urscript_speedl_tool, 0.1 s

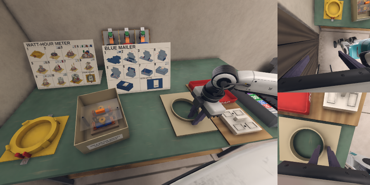R 269 450 276, 0 100 2, 15 2 -99, 30. L -499 74 -192, 0 100 0, 94 0 34, 128. Base. Head -20 44. Camera 487, 0 69 72, 100 0 0

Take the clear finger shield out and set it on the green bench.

speedl(in_tool([-0.109, -0.021, -0.119, 0.00, 0.00, -0.04]), a=5) # right
rq_move(196) # right
speedl(in_tool([0.000, 0.000, 0.000, 0.00, 0.00, 0.00]), a=5) # left
rq_move(0) # left
set_base([0.000, 0.000, 0.00])
set_head([0.00, 0.00])
